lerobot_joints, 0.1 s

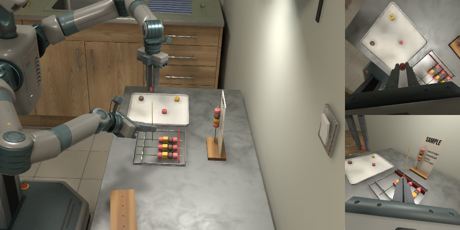R joints 96 68 -108 132 -150 28 61, 617 -196 118, 69 57 -44, 63 -78 0, 2. L joints 109 20 -98 93 108 -87 124, 603 46 159, 0 0 -100, 80 -60 0, 21. Torso joints 577. Base. Camera 695 -1573 1005, 0 86 -51, 100 2 3
{"right_j1.pos": 95.8, "right_j2.pos": 67.7, "right_j3.pos": -107.8, "right_j4.pos": 131.7, "right_j5.pos": -150.1, "right_j6.pos": 28.3, "right_j7.pos": 61.4, "right_grip.pos": 1, "left_j1.pos": 109.3, "left_j2.pos": 20.3, "left_j3.pos": -98.4, "left_j4.pos": 93.3, "left_j5.pos": 108.0, "left_j6.pos": -87.4, "left_j7.pos": 124.5, "left_grip.pos": 17, "t1.pos": 577.1, "forward.pos": 0.0, "left.pos": 0.0, "turn_left.pos": 0.0}

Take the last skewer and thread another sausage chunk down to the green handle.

{"right_j1.pos": 91.1, "right_j2.pos": 57.3, "right_j3.pos": -102.1, "right_j4.pos": 128.4, "right_j5.pos": -148.1, "right_j6.pos": 29.4, "right_j7.pos": 59.4, "right_grip.pos": 0, "left_j1.pos": 110.3, "left_j2.pos": 17.6, "left_j3.pos": -97.6, "left_j4.pos": 88.4, "left_j5.pos": 109.3, "left_j6.pos": -89.1, "left_j7.pos": 122.6, "left_grip.pos": 15, "t1.pos": 576.9, "forward.pos": 0.0, "left.pos": 0.1, "turn_left.pos": 0.0}
